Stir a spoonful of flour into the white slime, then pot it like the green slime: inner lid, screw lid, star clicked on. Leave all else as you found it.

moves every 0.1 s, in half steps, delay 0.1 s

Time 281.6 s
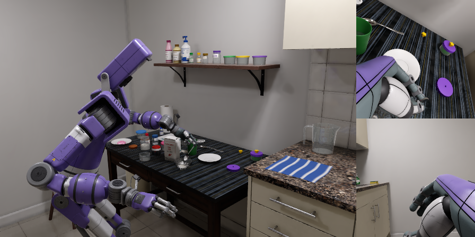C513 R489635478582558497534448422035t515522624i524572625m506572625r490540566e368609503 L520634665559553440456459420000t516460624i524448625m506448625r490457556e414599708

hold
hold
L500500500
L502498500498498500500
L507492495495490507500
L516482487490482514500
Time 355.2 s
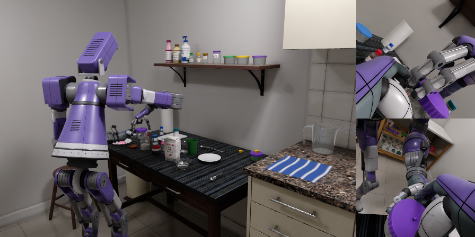C513 R433623721499600500403499478092t515493624i524600625m507600625r490540566e492568667 L431632720600508497497500400063t515493624i524415625m506415625r490457556e320627659

R500500500
Rt500504500i500495500m500496500
Rt500505500i500494500m500495500
Ri500495500m500495500
Rt500504500i500495500m500495500
Rt500504500i500495500m500495500
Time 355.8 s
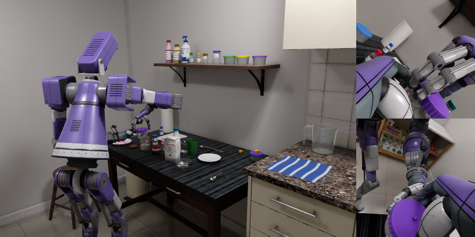C513 R433623721500600500402500478082t515498625i524595625m507596625r490540566e492568667 L431632720600508497497500400063t515493624i524415625m506415625r490457556e320627659

Rt500504500i500494500m500495500
Rt500504500i500501500m500495500
Ri500497500m500499500
Rt501526499i499486500m500488498r500500498
Rt503547492i498474499m499478496r500500497
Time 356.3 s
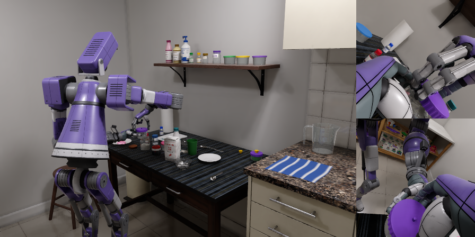C513 R433623721500600500402500478074t515502624i524592625m506591625r490540566e492568667 L431632720600508497497500400063t515493624i524415625m506415625r490457556e320627659

R500500500500506500500t505557485i498469497m499472494
R500500500500524500500i498469497r500500497
R500500500500544500500t506557483i497467495m500471493r500500497
R500500498500564500500
R500500498500580500500r500500497
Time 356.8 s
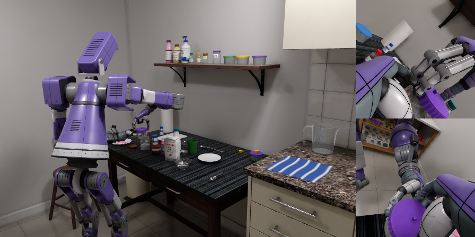C513 R433624721501600500400501502070t514505625i525590625m506589625r490540561e494568663 L431632720600508496496500400063t515493624i524415625m506415625r490457556e319627659

R500500500500586502500
R500500500500584502500t507557483r500501497e519484456
R498500500500566502500
R498500500500552502500
R498500500500542500500r500501499
